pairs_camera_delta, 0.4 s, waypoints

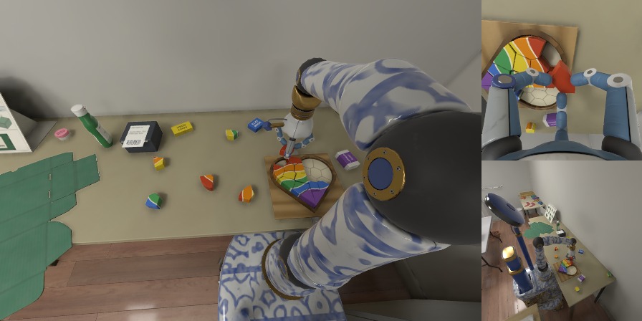R 164 -40 598, 1 58 81, 38 -75 53, 32, tips 0 -25 133, 21 12 132, -19 11 133. Base. Camera 535, 0 -59 -81

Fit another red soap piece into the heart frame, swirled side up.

position x=-17 y=+24 z=-7 rotation rx=-0.5 ry=-1.9 rz=-1.6 grip=-15 thumb thumb_x=+0 thumb_y=+7 thumb_z=-4 index index_x=-12 index_y=-6 index_z=-7 middle middle_x=+11 middle_y=-6 middle_z=-7 | base forward=+0 left=+0 turn_left=+0.0
